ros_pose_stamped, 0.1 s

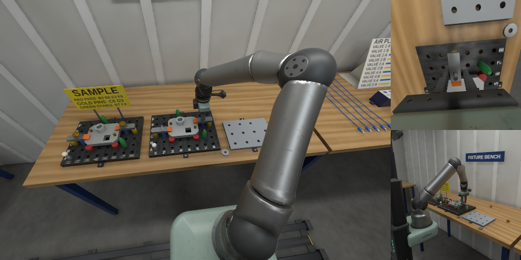R 549 43 85, -1 0 -100, -100 -1 1, 35. Base. Camera 8 141 665, 62 -7 -78, -12 -99 0
pose: {position: {x: 0.5485, y: 0.0429, z: 0.0847}, orientation: {x: 0.709, y: -0.705, z: -0.003, w: 0.002}}
gripper: {position: 0.0348}
base: {forward: 0.0000, left: 0.0000, turn_left: 0.000}

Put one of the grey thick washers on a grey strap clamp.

pose: {position: {x: 0.5270, y: 0.0308, z: 0.1151}, orientation: {x: 0.709, y: -0.706, z: -0.001, w: 0.000}}
base: {forward: 0.0000, left: -0.0002, turn_left: 0.000}
